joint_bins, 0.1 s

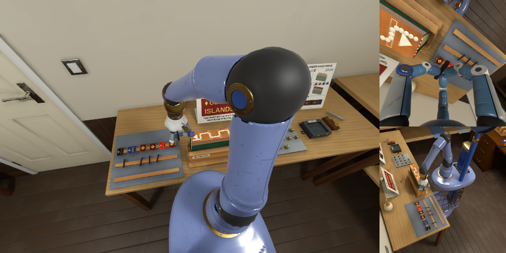R joints -1 9 21 125 -3 46 -68, 382 131 1021, -1 2 -100, -4 100 2, 8, tips 0 -13 132, 9 7 131, -9 6 132. Torso joints 582. Base. Head -10 54. Camera 12 138 1596, 58 -10 -81, -18 -98 0

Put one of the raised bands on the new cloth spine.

133 123 125 130 130 131 121 0 128 128 128 128 128 128 128 128 128 128 128 128 128 128 128
